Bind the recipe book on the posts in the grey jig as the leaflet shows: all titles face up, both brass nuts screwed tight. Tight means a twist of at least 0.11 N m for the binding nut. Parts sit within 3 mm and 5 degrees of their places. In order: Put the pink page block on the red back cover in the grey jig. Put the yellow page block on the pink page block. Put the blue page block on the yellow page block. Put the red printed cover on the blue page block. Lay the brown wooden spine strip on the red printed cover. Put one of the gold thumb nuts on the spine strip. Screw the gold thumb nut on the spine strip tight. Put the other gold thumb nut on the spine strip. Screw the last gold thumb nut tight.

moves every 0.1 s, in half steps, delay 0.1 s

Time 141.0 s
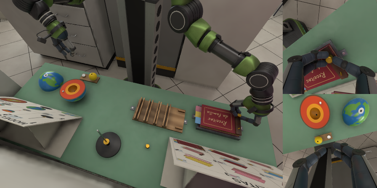C556 R412615387500600500410500544017t500482645i512516646m488516646e431577472 L608651320496600506558508419008t500514629i512489630m488487630e541575391

hold
L500498504492508496500t500495498i500504498
L498498502486516493500m500505498
L498498502488528493500
L498498502492542496500
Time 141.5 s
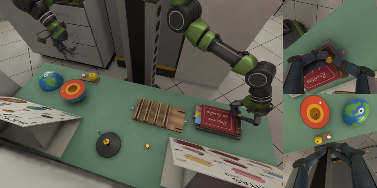C556 R412615387500600500410500544017t500482645i512516646m488516646e431577472 L608651320498600503555503416008t500514629i512489630m488487630e540575393

L498498502498572498500
L498498500498598500500
L498498500498616500500
L496498500498622502500
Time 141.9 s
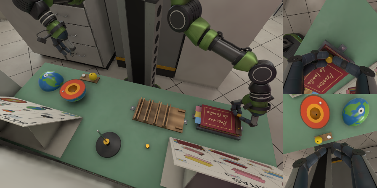C556 R412615387500600500410500544017t500482645i512516646m488516646e431577471 L608651320500600501520501402008t500514630i512489630m488488630e542575393

L496498502498624502500
L496498502498624502500
L496498504498622502500
L496498504498622502500
